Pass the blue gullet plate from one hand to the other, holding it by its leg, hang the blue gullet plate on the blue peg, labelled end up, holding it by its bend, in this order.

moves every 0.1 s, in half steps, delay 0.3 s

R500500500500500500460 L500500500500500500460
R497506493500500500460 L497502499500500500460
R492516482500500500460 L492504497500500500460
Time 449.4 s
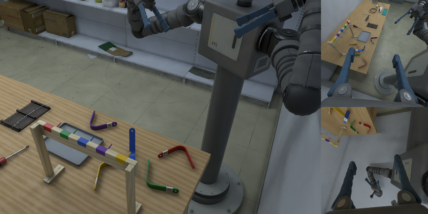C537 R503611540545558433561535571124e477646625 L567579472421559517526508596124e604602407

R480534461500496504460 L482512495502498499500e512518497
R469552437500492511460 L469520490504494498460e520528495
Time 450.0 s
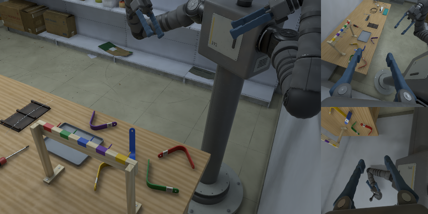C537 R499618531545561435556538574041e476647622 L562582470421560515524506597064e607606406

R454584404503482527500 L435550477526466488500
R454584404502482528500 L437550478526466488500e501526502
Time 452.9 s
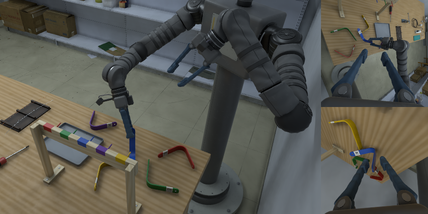C537 R479696457527585455498548588036e480655567 L518620455438579500441454566045e604620408

hold
R500500500500500500464
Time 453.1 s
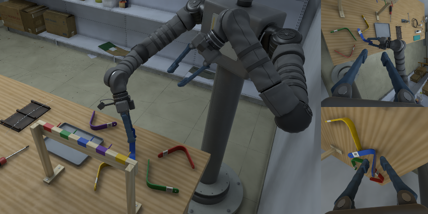C537 R480699456527585454498548588036e481656566 L518620455438579500441454566045e604620408

hold
hold
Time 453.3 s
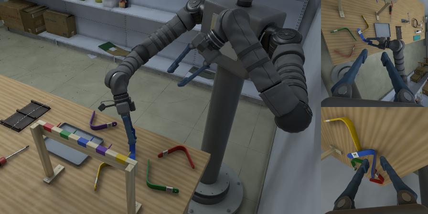C537 R480699456527585454498548588036e481656566 L518620455438579500441454566045e604620408

hold
hold
hold
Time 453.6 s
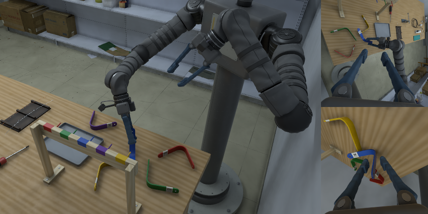C537 R480699455527585454498548588036e481656566 L518620455438579500441454566045e604620408

hold
hold
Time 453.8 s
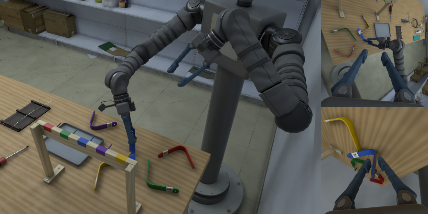C537 R480699456527585454498548588003e481656566 L518620455438579500441454566045e604620408

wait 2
R500490500 L489512496502498499500
R500478500 L474528492505494498500
R499458498497500503500 L457548487513484494500e487518506
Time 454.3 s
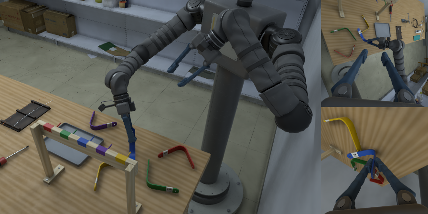C537 R480699456527585454498548588003e481656566 L518620455438579500441454566045e604620408

R497444499494500507500 L444562484520474491500e480518509
R497442499490502516500 L437572482525468487500e477514508
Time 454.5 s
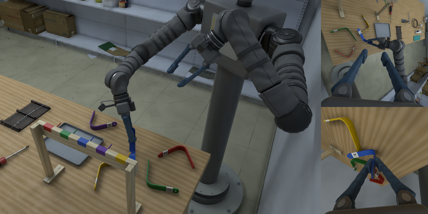C537 R480698456526585455498548588003e480655566 L517622455439579500440454565045e604621408

R496450500486504522500 L434576480527464486500e473518512
R496456500482504528500 L432578480529464487500e471514513
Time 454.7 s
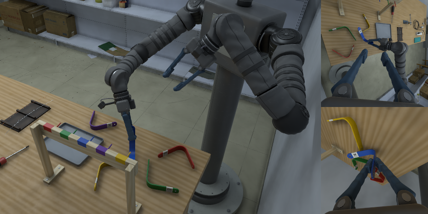C537 R480694455525585454497549587003e479654566 L512627453441581500435452559045e602623409

R495460498480504529500 L432578480529462487500e467520515
R495460498480504529500e488496536 L432578480527462488500e464524518
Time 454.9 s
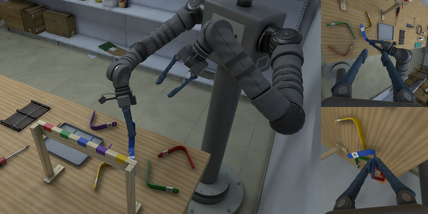C537 R479689455519585450495551586003e478653568 L506633452444583501427451548045e600624410

R495462498480504529500e485492535 L433580482527464488500e463522519
R494460501481504531500e481484535 L428586482522470490500
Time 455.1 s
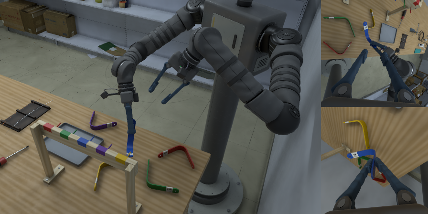C537 R479686455511583445491555583003e478654571 L500640450448585503421450535045e597625411

R495462502480502529500e483484534 L423594480516476493500
R495462502480502529500 L419600482509486496500e459538532
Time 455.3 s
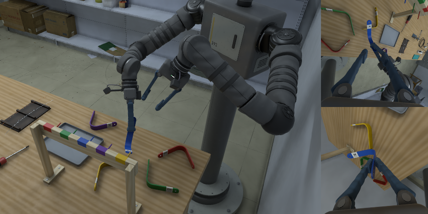C537 R478682455501580440486560579003e477653574 L493649448452587505414452519045e594628413

R495464502483502525500 L421602485e462530528
R495468502487502519500 L436584489
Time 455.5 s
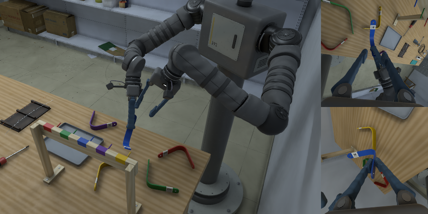C537 R478679455495577436483562576003e475652577 L488655447453588506413453512045e590630415

R495474502491502513500 L455564494
R495484502 L475536498
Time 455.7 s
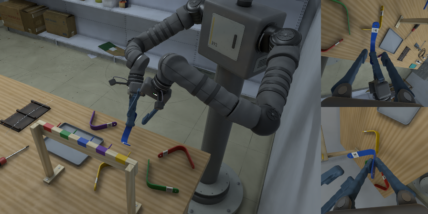C537 R477676455489573432478565573003e474652579 L481663445454589506412454509045e586633418

hold
hold
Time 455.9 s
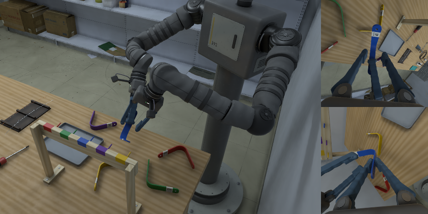C537 R477674456484570430475566571003e474652581 L476671444454589506412454509045e584635420

hold
hold
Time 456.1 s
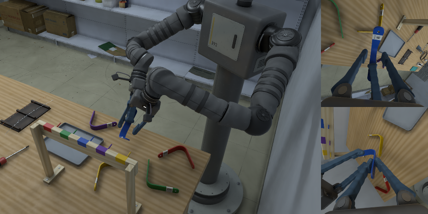C537 R476673456484569430475566571003e474651581 L476672444454589506412454509045e584636421

L496510502503500501500
L491522504504500500500
L481542506508500499500
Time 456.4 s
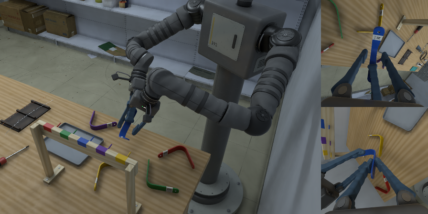C537 R476673456484569430475566571003e474651581 L475672444454588506412453509045e584636421

L475552509508502499500
L476548506506502499500
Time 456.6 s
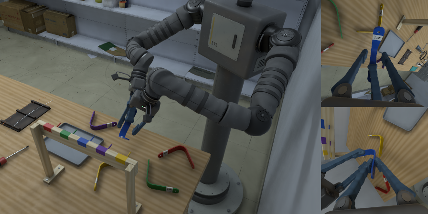C537 R476673456484569430475566571003e474651581 L475673445454588506412453509045e584637421

L483536506
L490520502
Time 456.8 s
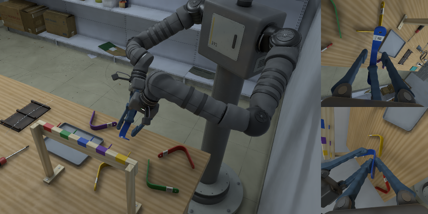C537 R476673456484569430475566571003e474651581 L473676445454588509412453508045e582639423

hold
hold
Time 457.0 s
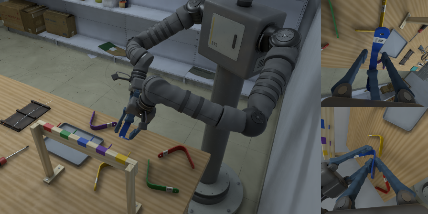C537 R476673456484569430475566571003e474651581 L471681446454588511412454508045e581641424

L500500500500500500460
L500500500500500500460
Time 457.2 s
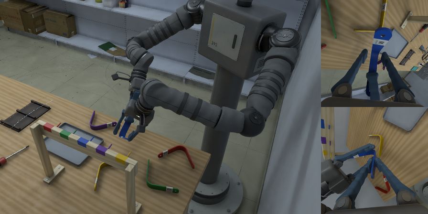C537 R476673456484569430475566571003e474651581 L471682446454588511412453508045e581642425

L500500500500500500460
L500500500500500500460
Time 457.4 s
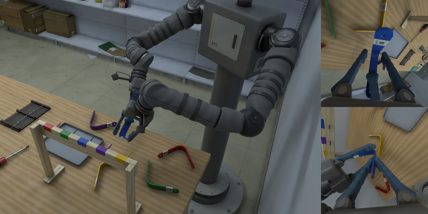C537 R476673456484569430475566571003e474651581 L471682446454588511412453508045e581642425

L500500500500500500475
hold
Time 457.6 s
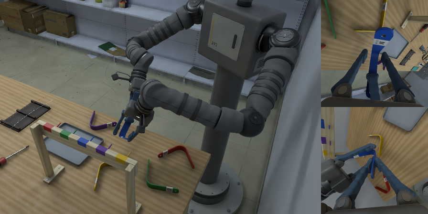C537 R476673456484569430475566571003e474651581 L471682446454588511412453508032e581642425

hold
hold
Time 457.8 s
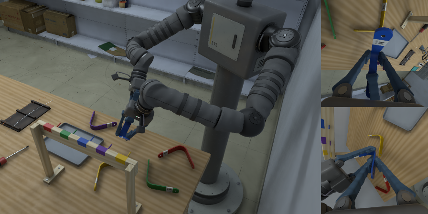C537 R476673456484569430475566571003e474651581 L470682446454588511412453508024e581642425

R500500500501500502518
hold
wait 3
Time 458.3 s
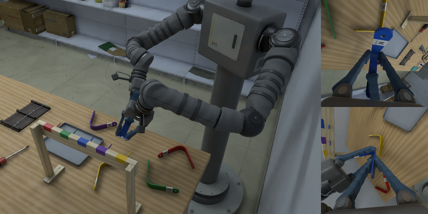C537 R476673456484569430475566571005e474651581 L470682446454588511412453508024e581642425

hold
R502496505
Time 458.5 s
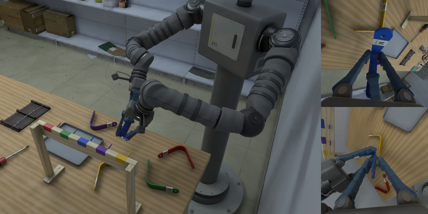C537 R476673456484569430474566571024e474651581 L471683446454588511412453508024e581642425

R504486514
R506468532
R511448554
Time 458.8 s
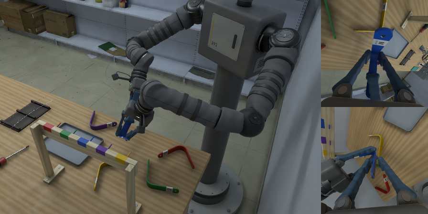C537 R477673456484569430474566571024e474651581 L470683446454588511412453508024e581642425

R510436575 L498498495
R507436589 L492496486495502498500
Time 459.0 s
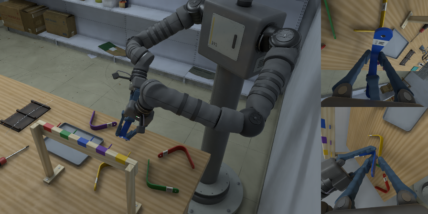C537 R477671458484569430474566571024e473650582 L470683446454588511412453508024e581642425

R501448585 L485492476486504493500
R498466569 L480490470475508487500
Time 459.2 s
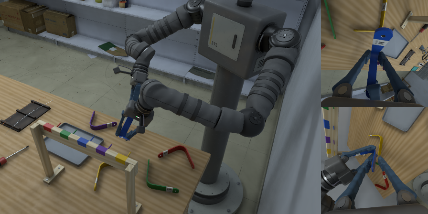C537 R478664466483569430474566571024e471647587 L470683446454588511412453508024e581642425

R496482546 L477488464465512485500e447426504
L477490460461514482500e443416506
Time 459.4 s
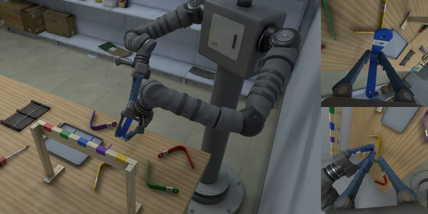C537 R478660471483569430474566571024e469644593 L469682444455589509411455510024e579640425

R498498510 L478488455459514481500e443408510
L477486453459514481500e441414520
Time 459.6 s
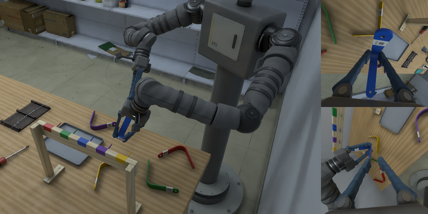C537 R478658476483569430474566571024e469643598 L467682441460591502410460517024e575635425

L476486456459514481500e443416528
L476488456459514481500e442430537
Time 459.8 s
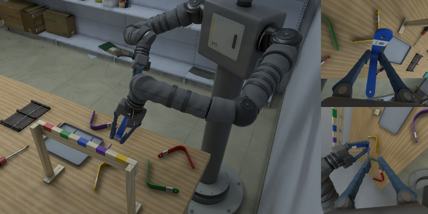C537 R478658477484569430474566571024e469642599 L465681438464593493409467525024e570627426

L476490456459512481500e445440543
L478490455459512483500e447448548
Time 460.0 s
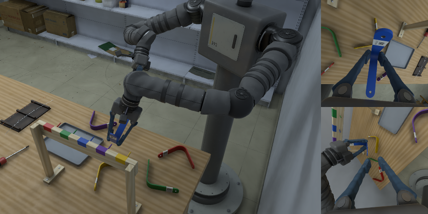C537 R478658477484569430474566571024e469642599 L463680434469594483409476533024e565620428

L478490457465512485500e454460545
L479492459475508489500e466476537
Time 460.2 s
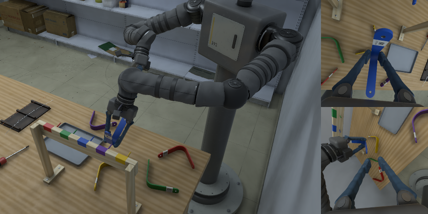C537 R478658477484569430474566571024e469642599 L461679429475592470409488540024e560615432

L483496468487504495500
hold
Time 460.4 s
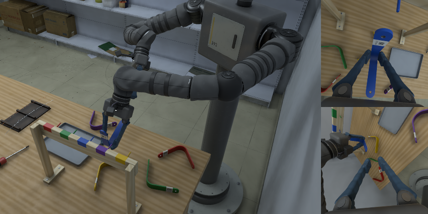C537 R478658477484569430474566571024e469642599 L459678425478590462410496544024e556611436

L495500494
hold
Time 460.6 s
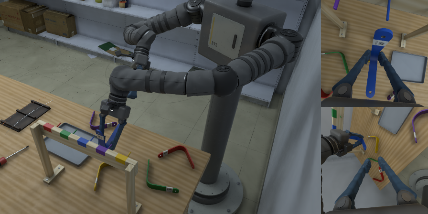C537 R478658477484569430474566571024e469642599 L458678423479589459411499545024e554610438

hold
hold
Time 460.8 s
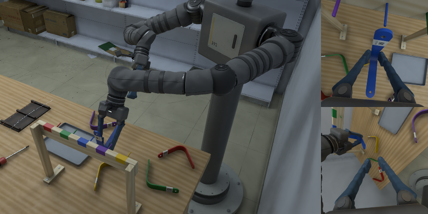C537 R478658477484569430474566571024e469642599 L457678422478588458411499545024e553610439

L498500496499500498500
L497500493501502497500
L495500489
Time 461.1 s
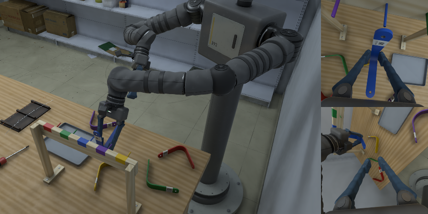C537 R478658477484569430474566571024e469642599 L457678422478588458411499545024e553610439

L494500487
L494500487500500500500
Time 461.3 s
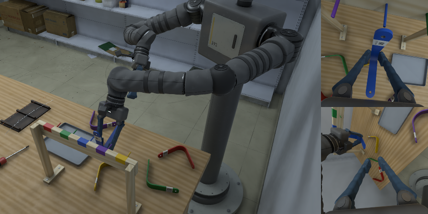C537 R478658477484569430474566571024e469642599 L457678422479588458411500545024e553610440

L492502488
L491502484498500501500
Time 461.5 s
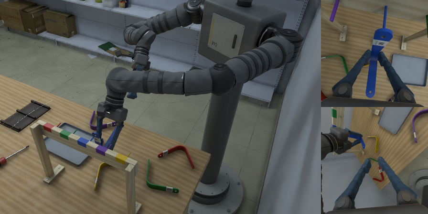C537 R478658477484569430474566571024e469642599 L456678420479589459411500546024e553610440

L491504480496500502500
L488504474493500503500
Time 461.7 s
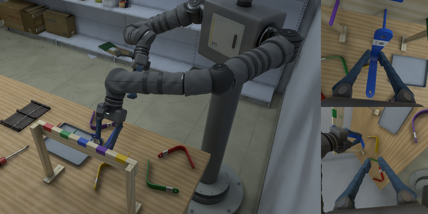C537 R478658477484569430474566571024e469642599 L456678419479589459411500545024e552610441

L487504471489500505500
L485506472487500506500
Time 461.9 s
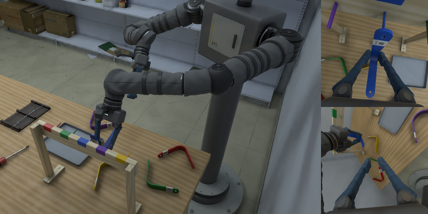C537 R478658477484569430474566571024e469642599 L455679417479588458411500545024e551611441

L484504470486500508500
L486504473484500509500e496500506
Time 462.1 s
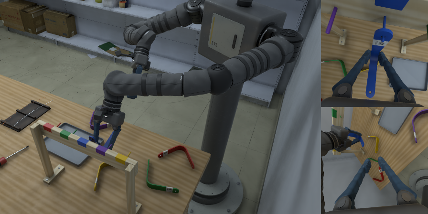C537 R478658477484569430474566571024e469642599 L454679415478587456411500545024e551612442

L487504475486500508500e497496503
L491502484489500505500
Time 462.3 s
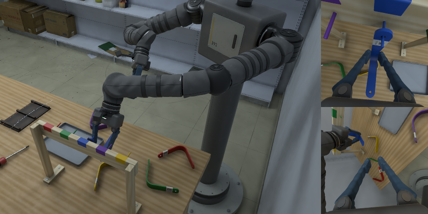C537 R478658477484569430474566571024e469642599 L453680413476585453411501545024e551613443

hold
hold
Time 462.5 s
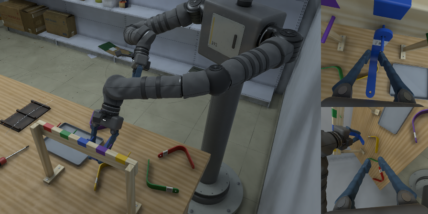C537 R478658477484569430474566571024e469642599 L451680411474582449411500545024e550612443

hold
L500500500500500500525
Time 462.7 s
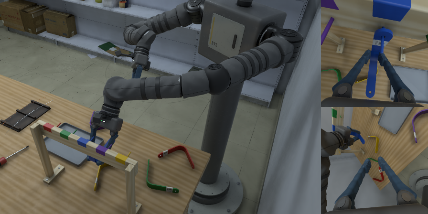C537 R478658477484569430474566571024e469642599 L451681410473580447411500545024e550612443

hold
hold
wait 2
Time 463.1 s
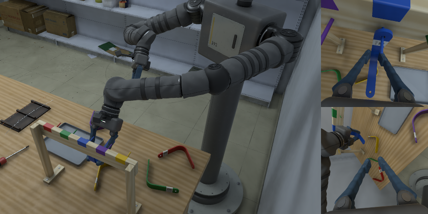C537 R478658477484569430474566571024e469642599 L451680409473580447411500545024e550612443

hold
L503498501
